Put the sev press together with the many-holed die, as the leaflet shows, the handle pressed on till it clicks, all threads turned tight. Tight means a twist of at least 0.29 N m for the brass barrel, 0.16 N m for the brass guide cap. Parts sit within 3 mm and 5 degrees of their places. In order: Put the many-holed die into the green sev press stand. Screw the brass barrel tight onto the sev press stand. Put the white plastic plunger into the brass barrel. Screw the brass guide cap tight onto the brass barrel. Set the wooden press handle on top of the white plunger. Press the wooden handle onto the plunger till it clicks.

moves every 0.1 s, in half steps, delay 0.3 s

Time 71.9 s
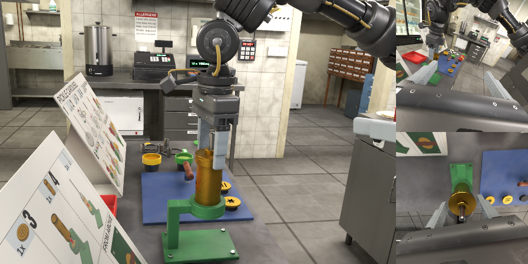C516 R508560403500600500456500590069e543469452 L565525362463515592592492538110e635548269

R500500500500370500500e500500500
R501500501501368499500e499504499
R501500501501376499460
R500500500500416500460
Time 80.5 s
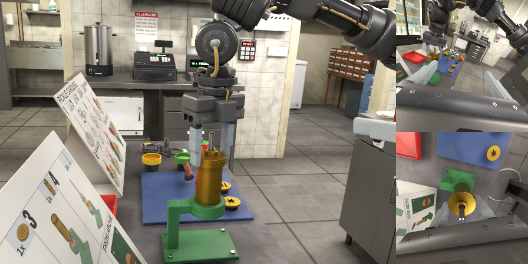C516 R508560403500600500588500547058e541475454 L565525362463515592592492538110e634549269

R500500500500630500500e501498499
R500500500500632500500e501496496
R500498500500606500500
R500498500500562500500
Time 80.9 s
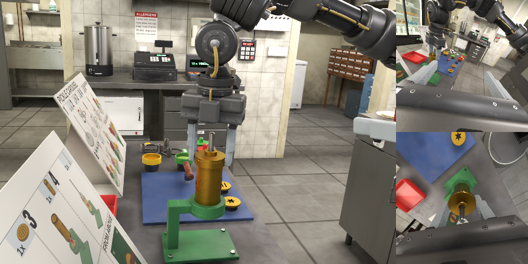C516 R508560403500600500593500463058e540475454 L565525362463515592592492538110e634548269

hold
hold
hold
hold
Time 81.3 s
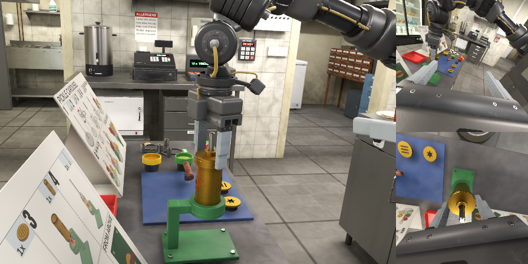C516 R508560403500600500551500414059e540475454 L565525362463514592592492538110e635548269

R501500501500512500500
R501500501500522500500
hold
R500500500500512500500
hold
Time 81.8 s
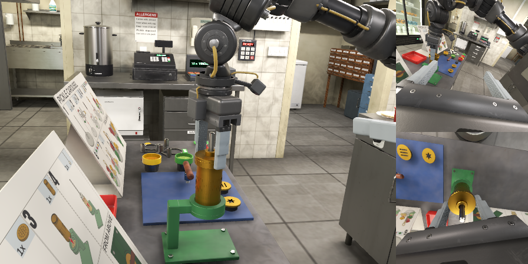C516 R508560403500600500548500412059e540475454 L565525362463515592592492538110e635548269

hold
R500500500500504500517
hold
hold
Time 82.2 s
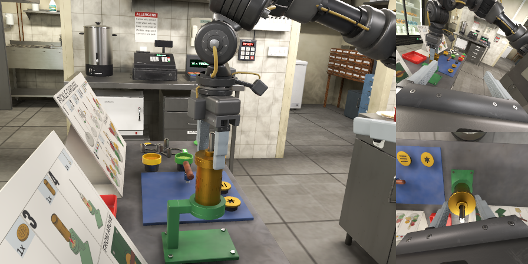C516 R508560403500600500541500409058e540476454 L565525362463515592592492538110e635548269

R500500500500502500500
R500496500
R500474500e511470494
R501446501500500500534e520448493
R502412504500494503500e527432497
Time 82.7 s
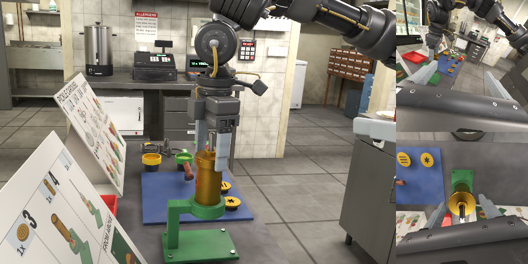C516 R508560403500600500540500408076e540476454 L565525362463515592592492538110e634548269

R501400514500484506500e527432512
R493430543502452513500e522440544
R489480574505418521500
R484520594510398525500
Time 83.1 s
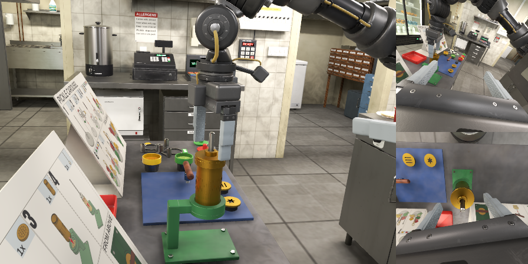C516 R508552404500600500541500409104e543468454 L565525362463514592592492538110e634549269

R484530597513394528500
R483536596517394529500e502506605
R486538593521392530500e502520608
R487542591528394531500e498542609
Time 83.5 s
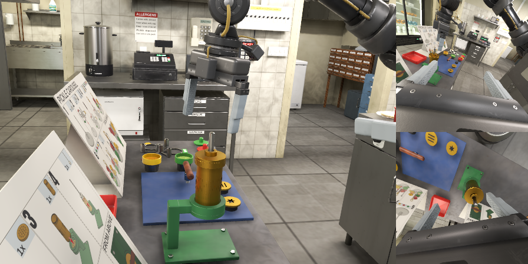C516 R506544415487599500577510436110e546460467 L565525361463514592592492538110e634549268

R487546594534396531500e499558613
R486550595537400531500e503564609
R484554594541402532500e512570611
R486558593545402533500e520576611
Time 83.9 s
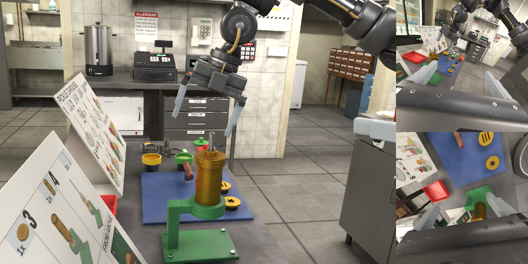C516 R503551433468595497595532503110e546463487 L565525361463514592592492538110e634549268

R487560591550406535500e529588613
R488560590551410533500
R490560585551418533500
R489566577550426532500e558584597
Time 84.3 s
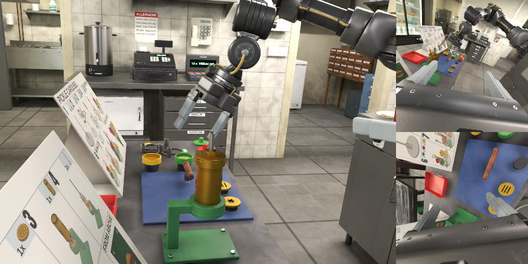C516 R500562451451587494563540567110e548476508 L565525362463515592592492538110e634549269

R492574571548434530500e560590588
R494572554538452524500e548576563
R496566534522472515500e531558537
R498542511507488507500e516540518
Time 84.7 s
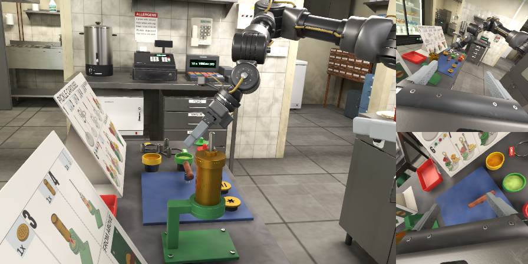C516 R498574467437577490508519598110e556492528 L565525362463515592592492538110e635548269

R499522501e506520508
hold
hold
hold
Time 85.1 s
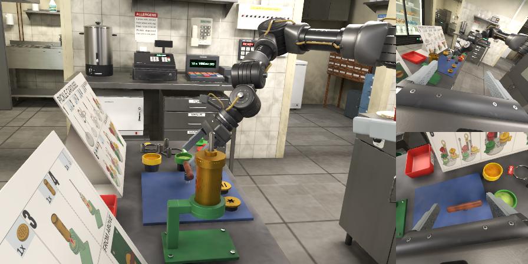C516 R497586475431572489484500599110e563504537 L565525362463515592592492538110e634549269

R499514499
R497528497
R496542496
R496544496
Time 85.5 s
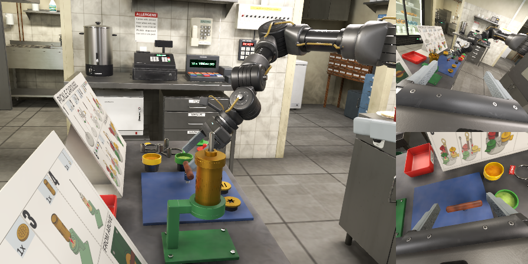C516 R497587475431571489484500599110e563505537 L565525362463514592592492538110e635548269

R496538499
R497526500
R497512500
hold
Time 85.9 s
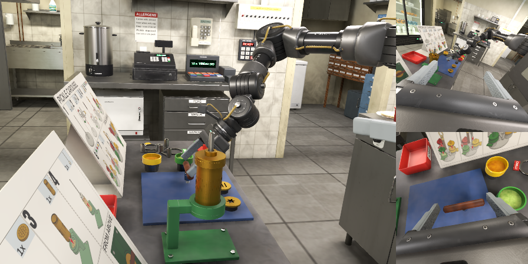C516 R496593474431571489484500599110e561508535 L565525362463515592592492538110e635548269

hold
R501500499500500500460
R500500500500500500460
R500500500500500500460
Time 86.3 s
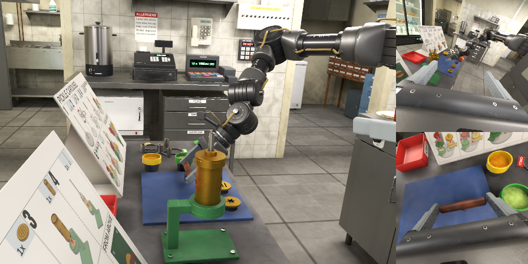C516 R495597474431571488484500599110e561510534 L565525362463515592592492538110e635548269

R500500500500500500460
R500500500500500500490
R500500500500500500490
R500500500500500500490
